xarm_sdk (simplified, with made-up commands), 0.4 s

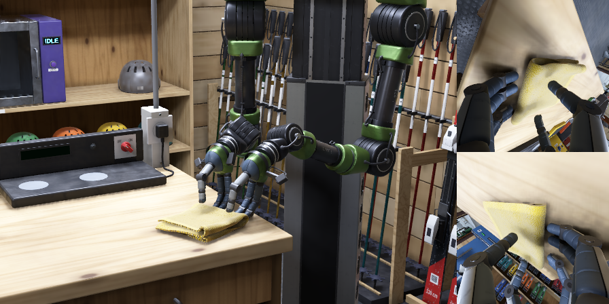R 528 -189 934, 61 -2 -79, -73 37 -57, 48, tips 0 -34 145, 12 31 146, -12 32 146. L 565 -110 934, 46 -31 -83, 82 -20 53, 48, tips 0 34 145, 12 -31 146, -12 -32 146. Camera 2268 363 1561, -93 -27 -26, -28 96 0
right.set_servo_cartesian([528.0, -189.0, 934.4, -144.0, 12.2, -108.3])
right.set_gripper_position(323)
right.move_thumb(0.0, -33.7, 145.0)
right.move_index(11.5, 31.0, 146.3)
right.move_middle(-11.5, 31.8, 146.4)
left.set_servo_cartesian([564.5, -110.0, 933.8, 147.3, 9.3, 70.3])
left.set_gripper_position(323)
left.move_thumb(0.0, 33.5, 145.5)
left.move_index(11.5, -31.1, 146.4)
left.move_middle(-11.5, -31.8, 146.4)

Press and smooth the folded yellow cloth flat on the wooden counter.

right.set_servo_cartesian([522.2, -186.3, 964.0, -144.0, 12.4, -108.3])
right.set_gripper_position(318)
right.move_thumb(0.0, -33.0, 145.0)
right.move_index(11.5, 31.6, 146.1)
right.move_middle(-11.5, 30.9, 146.3)
left.set_servo_cartesian([558.6, -106.9, 963.1, 147.4, 9.3, 70.3])
left.set_gripper_position(315)
left.move_thumb(0.0, 32.8, 145.4)
left.move_index(11.5, -32.3, 146.6)
left.move_middle(-11.5, -32.2, 146.5)
